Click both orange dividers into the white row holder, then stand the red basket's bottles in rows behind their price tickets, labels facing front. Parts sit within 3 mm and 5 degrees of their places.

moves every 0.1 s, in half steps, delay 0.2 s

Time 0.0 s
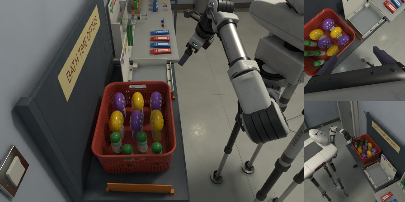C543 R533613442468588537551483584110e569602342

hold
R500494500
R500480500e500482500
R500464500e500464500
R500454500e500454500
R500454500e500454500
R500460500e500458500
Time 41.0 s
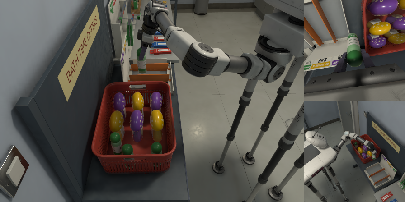C543 R484640483468595498504500400041e537594402

R499508622500488500500
R499520620500490500500
R497532617501490502500
R496542613501490502500
R497552610501490502500
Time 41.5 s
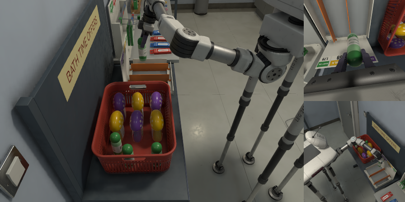C543 R483643519469595494516499401041e529596434

R498560606501492502500
R498566597501492502500
R499566586501492502500
R498554567503494501500
R496536546
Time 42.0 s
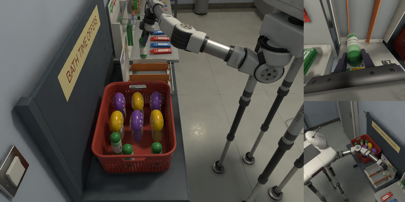C543 R483659547469595491525498403041e531605465

R498518522
R500506506500500500500
hold
hold
R496518500
R491540499
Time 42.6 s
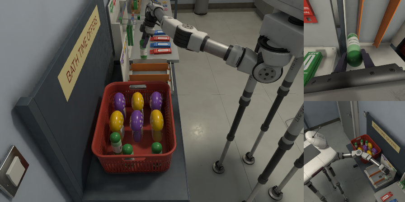C543 R483666556469595491527499404041e535611478

R489556500
R487562501
R487558501
R487550499
R491538499
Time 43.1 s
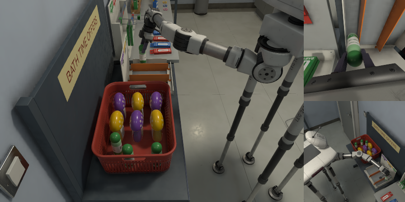C543 R480676556469595490527499404041e535617479

R494526500
R498514501
hold
hold
R500502500500500500512
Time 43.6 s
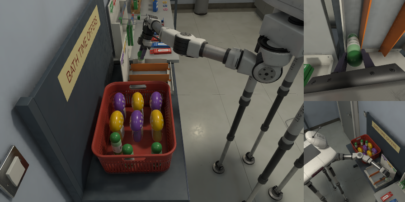C543 R478686556469595490527499404041e535622480

hold
hold
hold
hold
hold
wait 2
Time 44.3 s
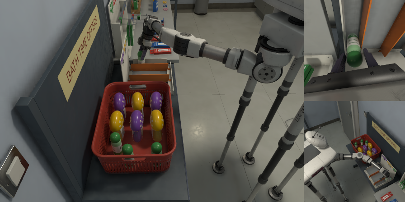C543 R478686556469594490527499404053e535622480

R500472500
R500444500
R500416500
R500402494500498500500
R497410465500492500500
R496430429501484497500
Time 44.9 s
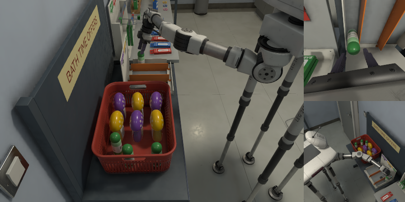C543 R478673556469594491527499404053e535617480

R495462397503478497500
R496488382502476495500
R495500375500474496500e471494385
R495502374500474496500
R495502374501474497500
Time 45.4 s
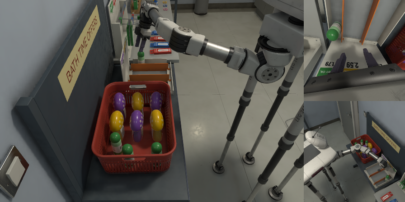C543 R477660533472595487543500410053e529606460

R497502373501474497500
R497502375501474497500
R495502374500472496500
R495502374500472496500
R495500375499474498500
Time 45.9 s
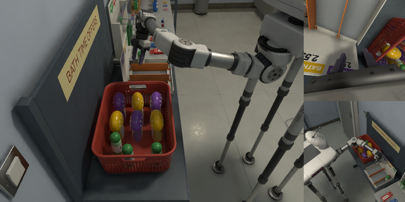C543 R477660499477596483563501422053e527604430

R495500375499474498500
R495500375499474498500
R495500375499474498500
R495500375497474499500e535502423
R497500375497474499500
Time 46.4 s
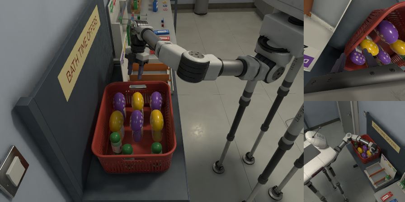C543 R476660469483596479578500438053e533603405

R495500375497474499500
R495502375498474501500
R495504375498474501500
R495506375496474501500
R495508375496474501500
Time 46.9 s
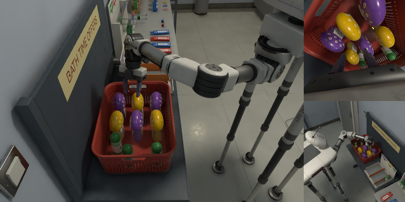C543 R475660432490596474592499461053e543602386

R496512377496474501500
R496514377496476501500
R496516382496476501500
R497518390496478501500
R497516413496482501500
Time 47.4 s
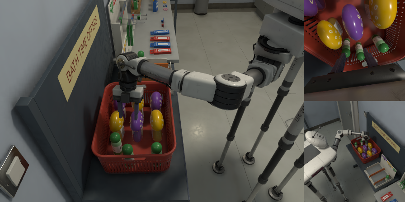C543 R474663399495595470599499483053e554603373

R497510441496488501500e510512488
R499504470
hold
hold
hold
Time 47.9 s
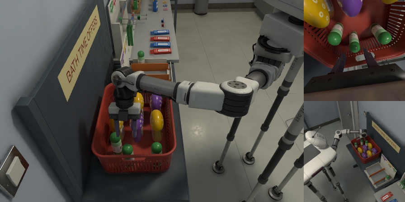C543 R474666382499594467600500495053e558606369

R500518494500500500503
R499536487
R500550483
R499552481
R501550480
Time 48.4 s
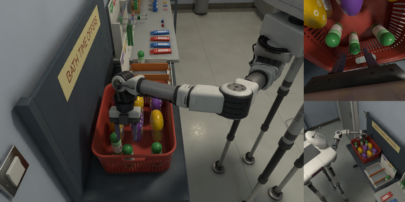C543 R474671380499594467600500495055e558608368

R502548482
R499540485
R498530490
R498516494
hold
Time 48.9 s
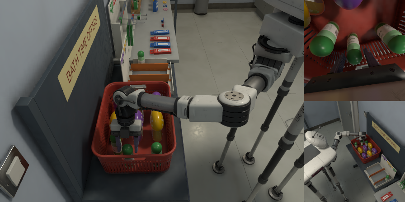C543 R474683376499594467600500495056e559614366

hold
hold
R502500499500500500484
hold
R500500500
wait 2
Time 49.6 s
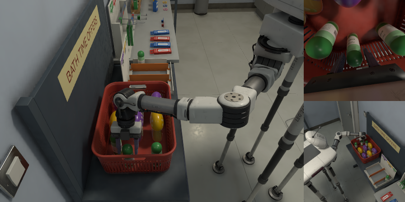C543 R474685375498594467600500495056e559615366

hold
hold
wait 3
R500472500500500500496
R500442500
R500408500
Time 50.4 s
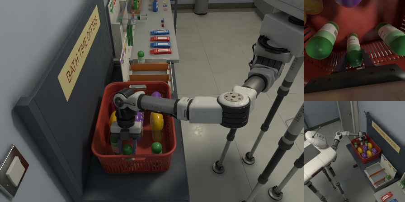C543 R474685376498594467600500495042e559615366

R501390502
R500378504
R500380511499502498500
R503390537501510497500
R508406566505520496500
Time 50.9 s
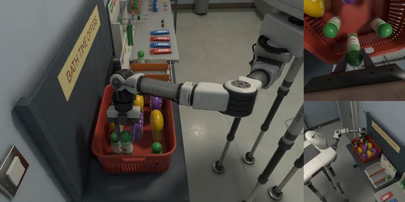C543 R474661376498594467600500495042e560603368

R512440594507528495500e490476519
R513470613507534495500e485492516
R513492624507538495500
R515498625507538495500
R515500625509538495500
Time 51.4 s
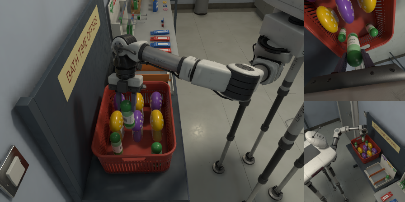C543 R476640395495596472597498475042e559594373

R515500625507538495500
R514502625507538497500
R515502625506538498500
R515500625506538498500
R515500625506538500500
